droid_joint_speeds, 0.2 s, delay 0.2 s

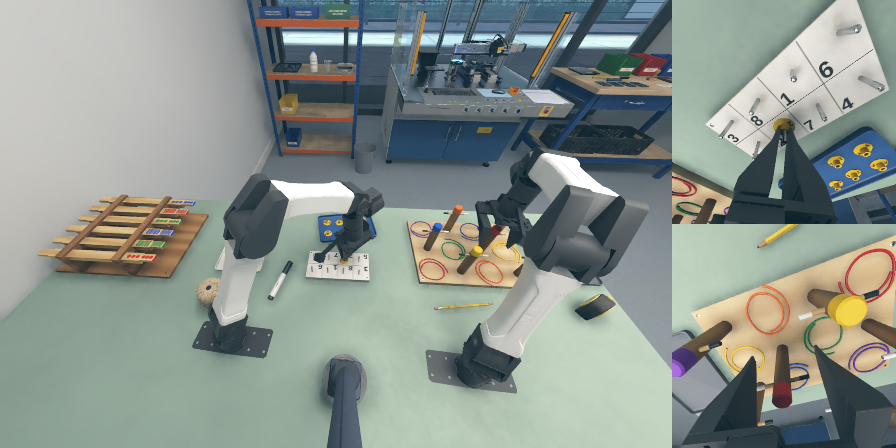R joints -17 23 78 79 90 -14, 375 -409 917, 1 1 -100, 6 100 1, 75. L joints 45 29 87 57 90 -3, 328 33 835, 8 -9 -99, 74 67 0, 11. Camera -81 9 1444, 67 8 -74, 12 -99 0

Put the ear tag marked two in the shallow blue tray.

[0.00, 0.00, 0.00, 0.00, 0.00, 0.00, 0.00, -0.01, -0.02, -0.30, 0.35, 0.00, 0.00, 0.99]
